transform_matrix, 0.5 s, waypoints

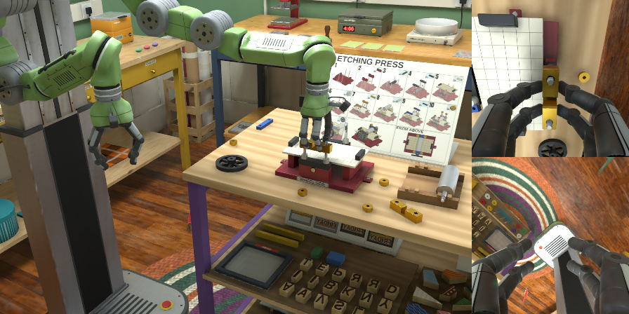R 342 -193 196, 0 0 -100, -65 -76 0, 48, tips 18 -32 146, 18 32 147, -18 32 146, -18 -32 147. L 658 241 120, 0 0 -100, -1 -100 0, 13, tips 19 14 146, 18 -15 146, -18 -15 146, -18 14 146. Base. Camera 1160 -975 715, -48 76 -43, 86 52 -4
right matrix: 0.758 -0.652 0.001 0.342 -0.652 -0.758 -0.002 -0.193 0.002 0.001 -1.000 0.196; gripper: 0.048; thumb: 0.018 -0.032 0.146; index: 0.018 0.032 0.147; middle: -0.018 0.032 0.146; ring: -0.018 -0.032 0.147
left matrix: 1.000 -0.009 0.003 0.658 -0.009 -1.000 -0.002 0.241 0.003 0.002 -1.000 0.120; gripper: 0.013; thumb: 0.019 0.014 0.146; index: 0.018 -0.015 0.146; middle: -0.018 -0.015 0.146; ring: -0.018 0.014 0.146
base: 0.000 0.000 0.000

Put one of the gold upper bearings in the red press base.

right matrix: 0.758 -0.652 0.003 0.343 -0.652 -0.758 -0.004 -0.192 0.005 0.001 -1.000 0.196
left matrix: 1.000 0.000 -0.002 0.659 0.000 -1.000 0.003 0.241 -0.002 -0.003 -1.000 0.112; gripper: 0.000; thumb: 0.019 -0.018 0.127; index: 0.017 0.031 0.114; middle: -0.019 0.030 0.114; ring: -0.019 -0.030 0.114
